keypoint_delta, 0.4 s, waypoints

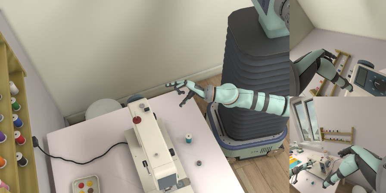R 23 737 1120, 21 65 -73, -91 -13 -38, 81, tips 13 -10 103, 18 89 104, 3 90 105. L 1 1001 738, -87 47 -13, 48 78 -41, 61, tips 13 11 103, 13 -89 104, 5 -37 63. Camera 1298, -9 80 59, 99 11 0

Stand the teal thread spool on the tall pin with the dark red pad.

R501500499499499501499499501 L534566442527523628519550466t500500500i501500500m500500500
